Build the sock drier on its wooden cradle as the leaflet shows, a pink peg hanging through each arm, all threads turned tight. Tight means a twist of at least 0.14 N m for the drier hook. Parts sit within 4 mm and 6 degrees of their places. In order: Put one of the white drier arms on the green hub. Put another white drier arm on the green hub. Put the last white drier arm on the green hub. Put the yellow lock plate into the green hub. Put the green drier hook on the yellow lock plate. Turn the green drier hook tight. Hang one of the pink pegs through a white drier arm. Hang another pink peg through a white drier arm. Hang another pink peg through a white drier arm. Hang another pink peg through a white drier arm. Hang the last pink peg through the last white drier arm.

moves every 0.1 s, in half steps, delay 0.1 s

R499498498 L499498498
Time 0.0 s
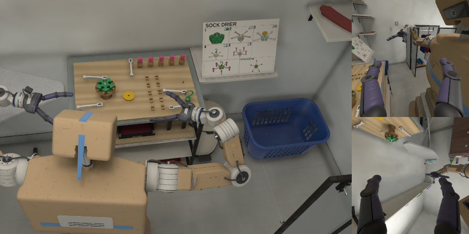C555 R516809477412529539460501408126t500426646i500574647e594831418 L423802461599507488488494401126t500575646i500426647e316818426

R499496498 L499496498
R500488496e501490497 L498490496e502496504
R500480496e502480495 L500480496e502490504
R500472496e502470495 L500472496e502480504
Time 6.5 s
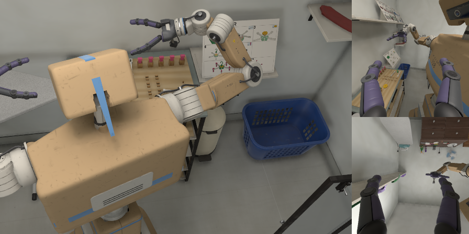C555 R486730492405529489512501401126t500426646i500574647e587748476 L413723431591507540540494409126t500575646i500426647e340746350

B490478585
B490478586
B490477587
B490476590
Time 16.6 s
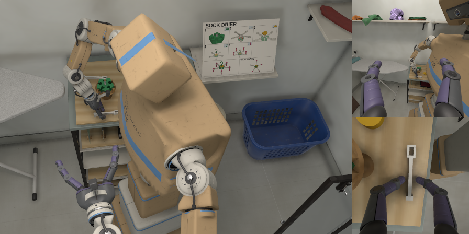C555 R449884516532595507524500403023t500480646i500519647e441772538 L466723368469507595595494532126t500575646i500426647e540746288

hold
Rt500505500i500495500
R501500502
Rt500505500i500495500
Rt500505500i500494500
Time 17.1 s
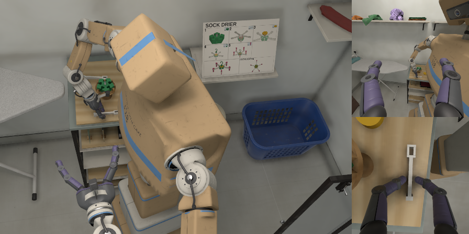C555 R448884516532595507524500403016t500484646i500516647e441772537 L466723368469507595595494532126t500575646i500426647e540746288

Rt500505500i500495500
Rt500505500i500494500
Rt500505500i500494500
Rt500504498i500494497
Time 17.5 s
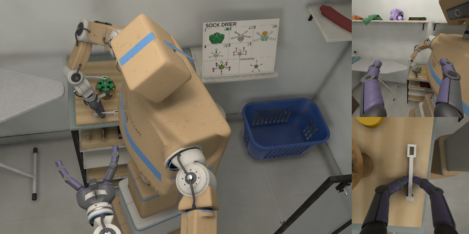C555 R448884516532595507524500403005t500489647i500511647e441772537 L466723368469507595595494532126t500575646i500426647e540746288

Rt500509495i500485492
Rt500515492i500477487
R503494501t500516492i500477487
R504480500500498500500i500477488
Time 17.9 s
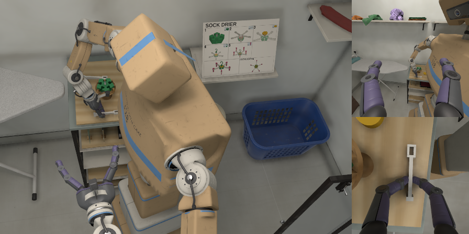C555 R448884516532595507524500403003t500490646i500509646e441772537 L466723368469507595595494532126t500575646i500426647e540746288

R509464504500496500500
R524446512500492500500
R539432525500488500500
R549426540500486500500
